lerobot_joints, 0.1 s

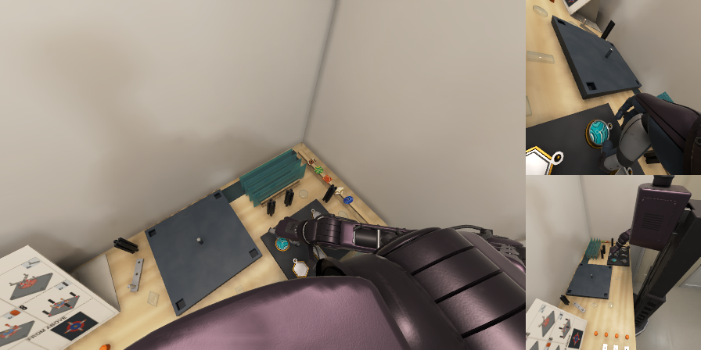R joints -13 57 -43 125 17 -37 16, 256 -143 897, 0 0 -100, 71 71 0, 24, tips 14 14 91, 13 64 91, 6 37 59, -8 34 51, -18 34 47. Torso joints 848. Base. Camera 115 -25 1555, 50 -17 -85, -33 -95 0
{"j1.pos": -13.0, "j2.pos": 57.3, "j3.pos": -43.3, "j4.pos": 125.3, "j5.pos": 17.1, "j6.pos": -37.4, "j7.pos": 16.5, "grip.pos": 30, "thumb_x.pos": 13.6, "thumb_y.pos": 14.3, "thumb_z.pos": 91.1, "index_x.pos": 13.3, "index_y.pos": 64.4, "index_z.pos": 91.4, "middle_x.pos": 5.6, "middle_y.pos": 37.1, "middle_z.pos": 59.0, "ring_x.pos": -8.4, "ring_y.pos": 34.2, "ring_z.pos": 50.8, "little_x.pos": -18.2, "little_y.pos": 33.9, "little_z.pos": 46.9, "t1.pos": 847.9, "forward.pos": 0.0, "left.pos": 0.0, "turn_left.pos": 0.0}

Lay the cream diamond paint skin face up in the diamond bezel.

{"j1.pos": -12.8, "j2.pos": 57.9, "j3.pos": -43.1, "j4.pos": 125.9, "j5.pos": 17.7, "j6.pos": -37.6, "j7.pos": 16.6, "grip.pos": 30, "thumb_x.pos": 13.7, "thumb_y.pos": 14.3, "thumb_z.pos": 90.1, "index_x.pos": 13.6, "index_y.pos": 64.7, "index_z.pos": 91.3, "middle_x.pos": 5.6, "middle_y.pos": 36.7, "middle_z.pos": 61.8, "ring_x.pos": -8.3, "ring_y.pos": 34.2, "ring_z.pos": 54.9, "little_x.pos": -18.5, "little_y.pos": 34.4, "little_z.pos": 47.6, "t1.pos": 847.8, "forward.pos": -0.2, "left.pos": 0.0, "turn_left.pos": 0.0}
